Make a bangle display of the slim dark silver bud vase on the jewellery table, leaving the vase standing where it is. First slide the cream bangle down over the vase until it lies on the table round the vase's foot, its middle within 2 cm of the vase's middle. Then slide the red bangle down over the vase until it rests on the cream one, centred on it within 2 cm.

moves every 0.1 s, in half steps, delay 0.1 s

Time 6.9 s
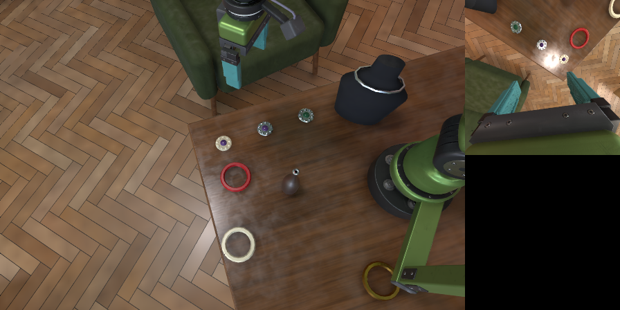C568 R499612344500600500451500413094e567540309

hold
R499504491499500497500
R499510480498500495500
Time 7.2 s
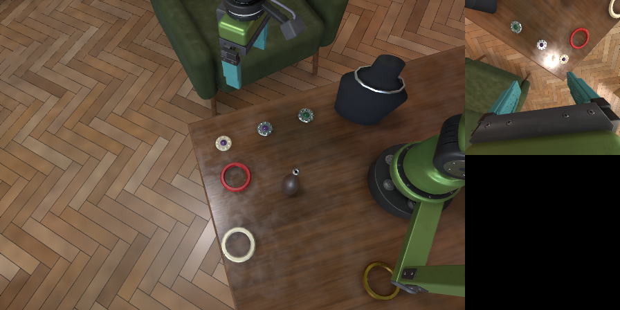C568 R499613344500600500451500413094e567540309

R498520461495500491500
R498530439492498486500
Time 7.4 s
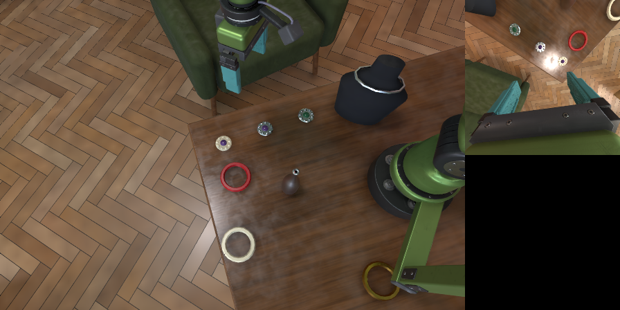C568 R499614341502600499451500413094e566540309

R496538421491498484500
R495542414490498481500
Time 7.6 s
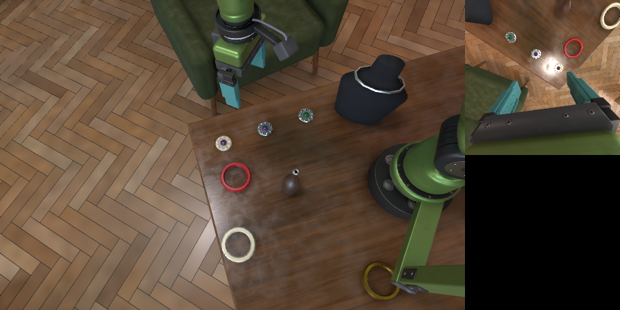C568 R498618334508600496452500412094e564541309

R495544410490498481500
R495544408490498481500
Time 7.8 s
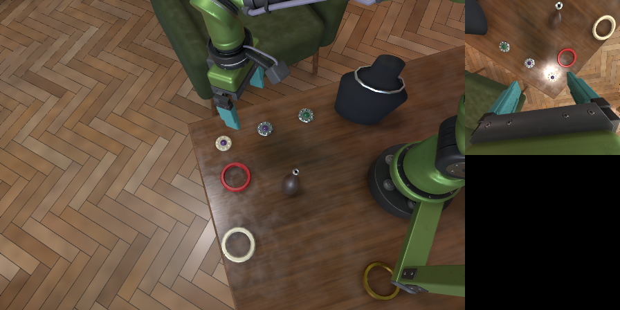C568 R498622324515599492452500412094e561542308

R495544410488500480500
R495544410488500480500
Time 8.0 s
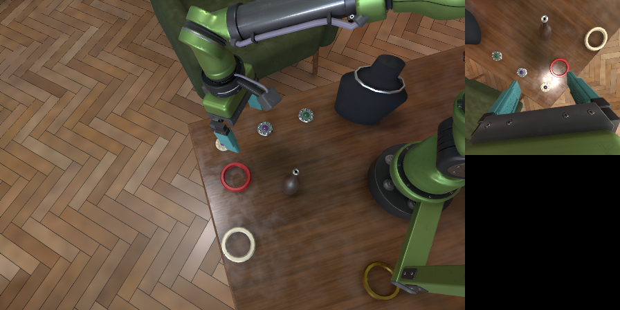C568 R497627314522597489453500412094e557543307

R495544410488498480500
R495542410488498480500
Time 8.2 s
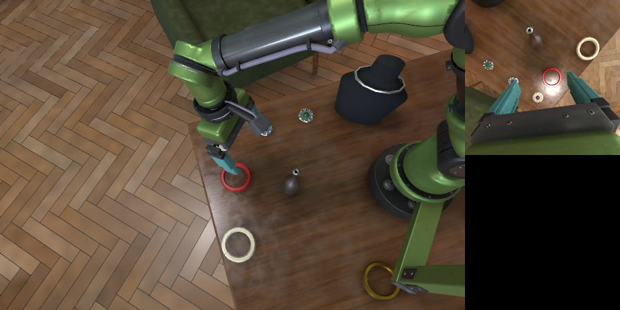C568 R496632305530594485453500412094e552546306

R495544410490498481500
R495544410490498481500
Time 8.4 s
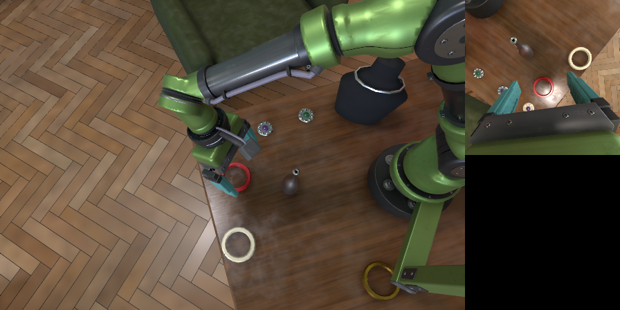C568 R496637295537591481454500411094e546549305

R495544410490498481500
R495544410488498480500
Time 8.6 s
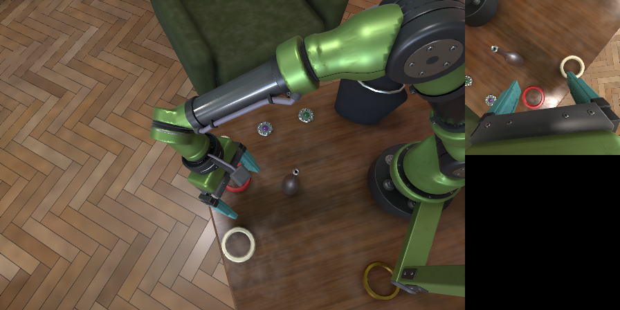C568 R495641285543587478455501411094e540553303

R495542414489500483500
R495540421491500484500
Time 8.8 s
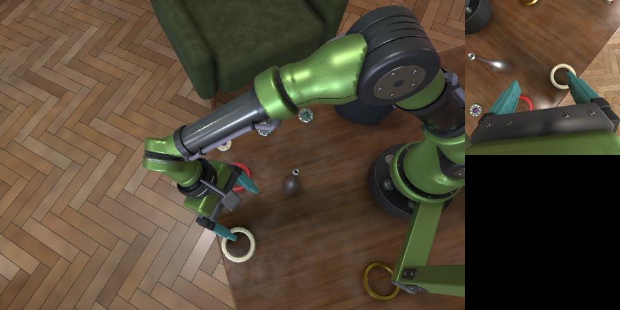C568 R494646276550583475455500411094e534559301

R496532434492498486500
R496522455495500491500
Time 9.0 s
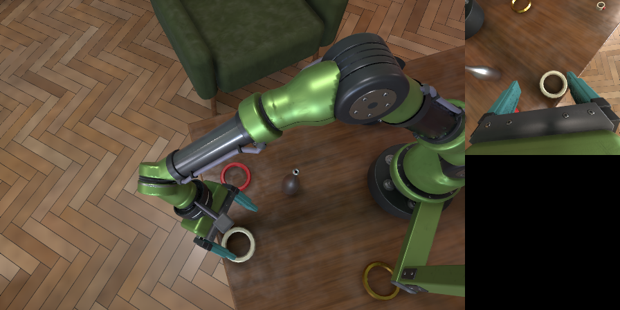C568 R494650267555579473456500410094e529564298

R499510476496500494500
R499504491
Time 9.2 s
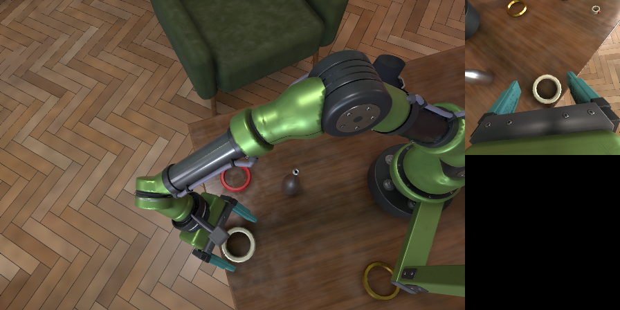C568 R493652263557577472456500410094e526568296

R500502500500500500500
hold
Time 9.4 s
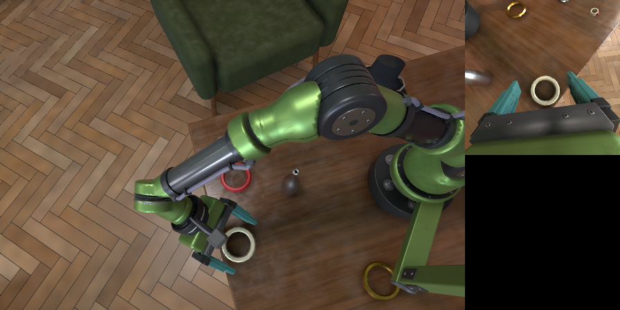C568 R493652263558576472456500410094e525570296

R500500500
R500508500
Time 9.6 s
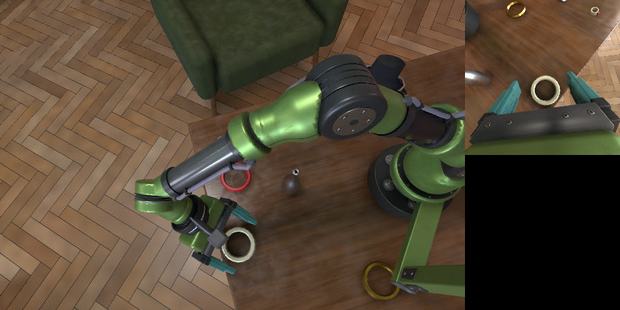C568 R493653263558576472456500410094e525570296

R501520503
R501536503
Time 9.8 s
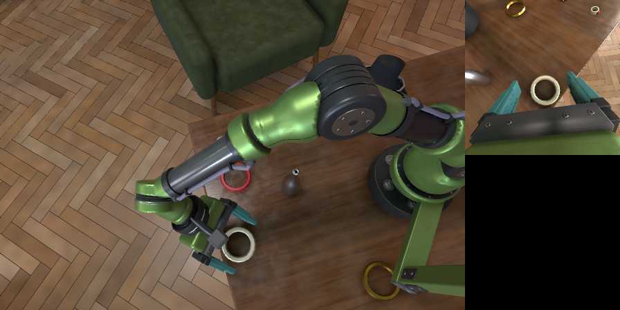C568 R493654263558577472456500410094e525570296

R501550503
R500548500
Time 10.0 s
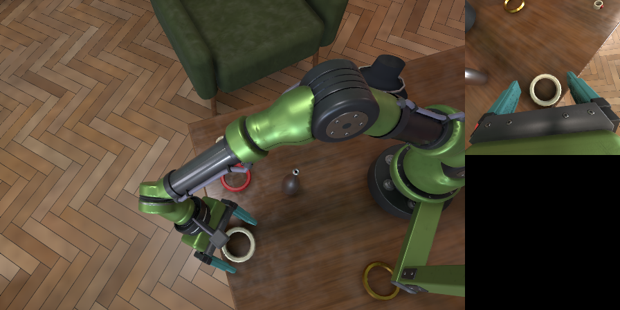C568 R494658263558576472456500410094e524571296

R500536500
R500520500
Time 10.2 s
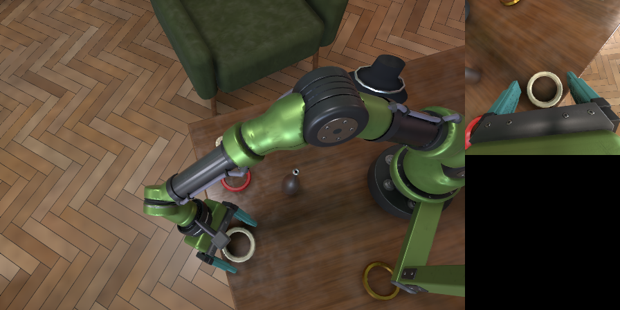C568 R494663263558576472456500410094e522574296

hold
hold
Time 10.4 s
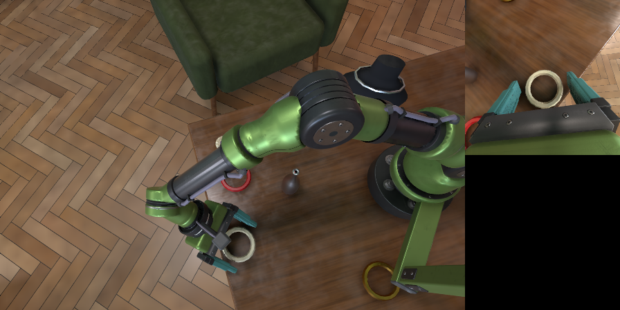C568 R494665263558576472456500410094e522576296

R500500500500500500460
R500500500500500500460
R500500500500500500460
hold
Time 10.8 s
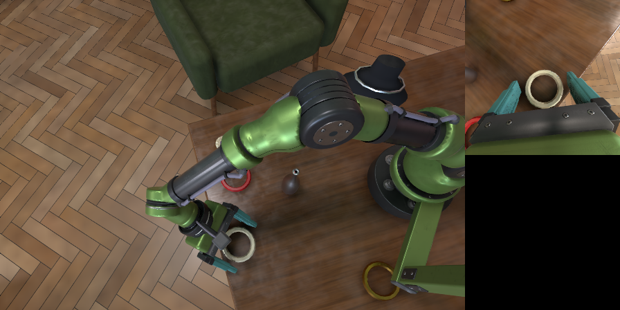C568 R494665263558576472456500410094e522576296

R500500500500500500463
hold
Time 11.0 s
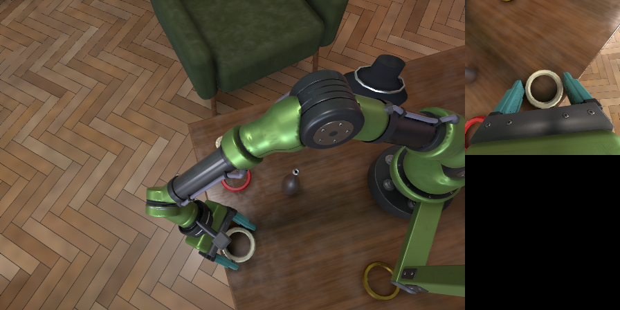C568 R494665263558577472456500410073e522576296

hold
R500490500
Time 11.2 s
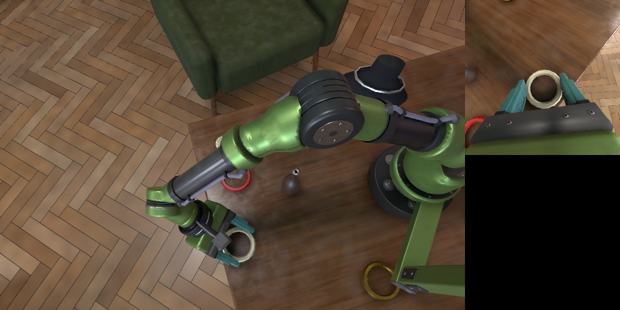C568 R494665263558577472456500410066e522576296

R499474502
R506450507500502500500
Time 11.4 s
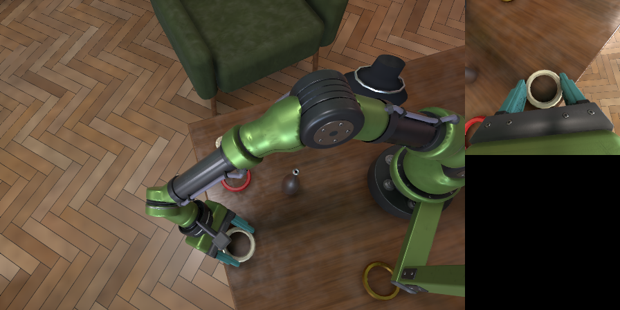C568 R494664263558576472456500410066e522575296

R515428517500506500500
R528416528500508500500
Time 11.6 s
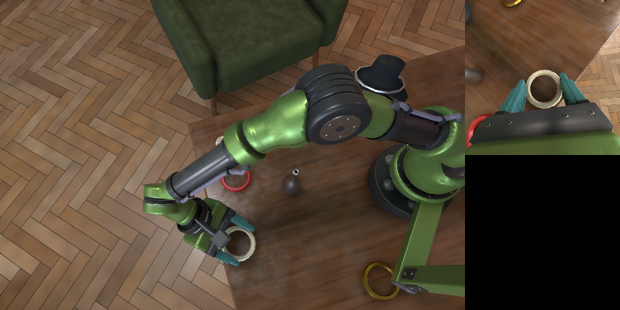C568 R494659264558577471455500411066e524572296

R540418541500508500500
R551424552500508500500
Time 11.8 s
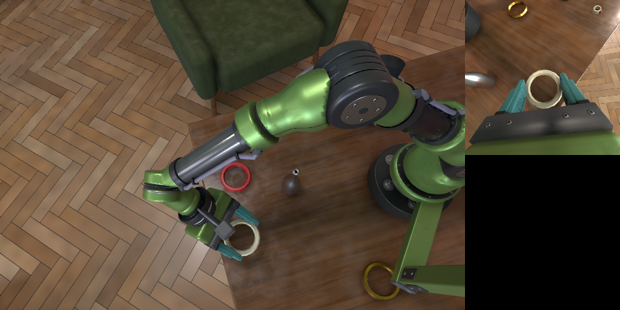C568 R497650267556577470452500412066e529565298

R557432559501508498500
R563440563499508497500
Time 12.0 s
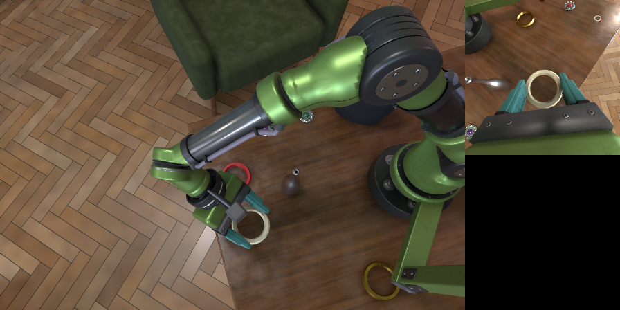C568 R502642272555577468450500414066e536557301

R566448569499510497500
R566460569501508498500
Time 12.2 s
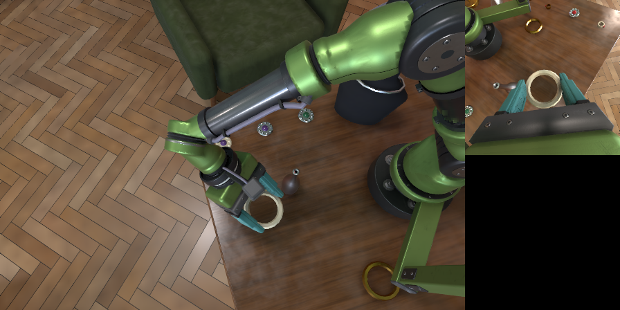C568 R509635279554577466447499415066e544550304

R564472568501508498500
R554488555501506498500
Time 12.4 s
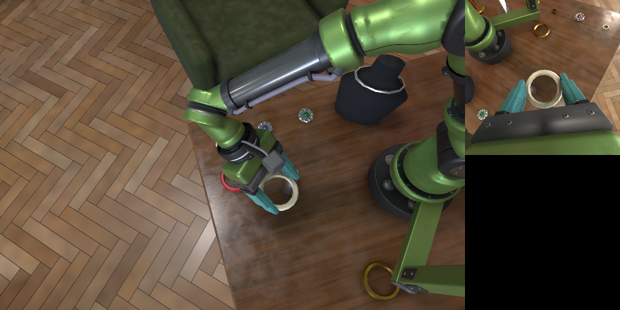C568 R516631286553577464444500417066e552546305

R535504537501504498500
R518510520
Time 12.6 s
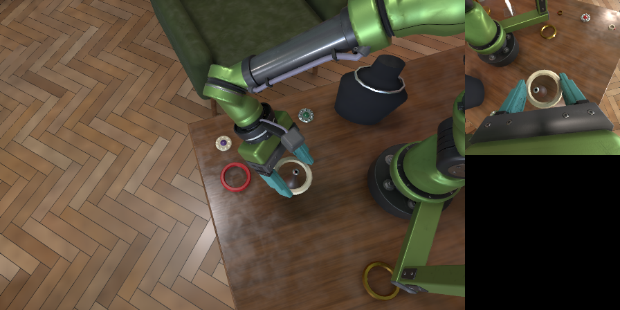C568 R522629292552577462441500419066e557543306

R508506507500500500500
hold
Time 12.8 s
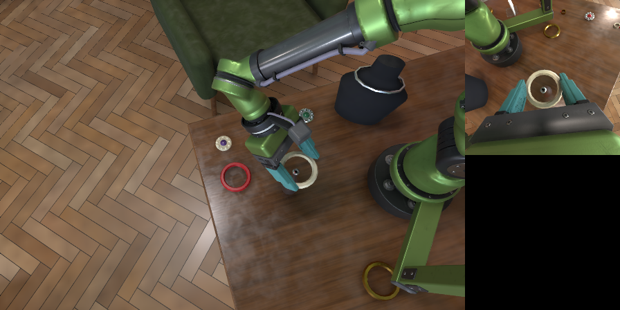C568 R524630294552577462441500419066e558543307

hold
R497502501
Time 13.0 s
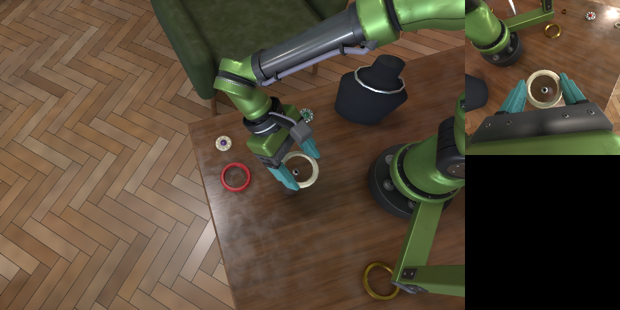C568 R525630294552577462441500419066e559543307

R497514501
R499530502
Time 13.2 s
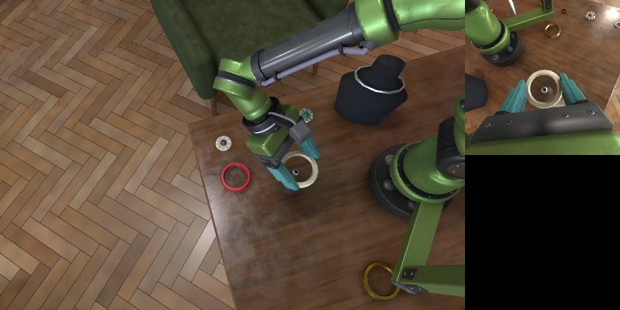C568 R524631295552577462441500419066e558543307

R499548502
R499564502
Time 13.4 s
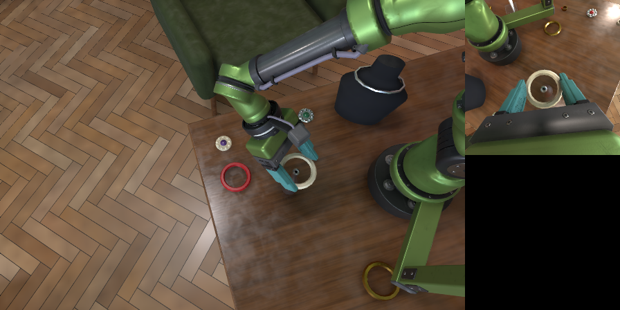C568 R524635295552577462441500419066e557543307

R499570502
R500572500
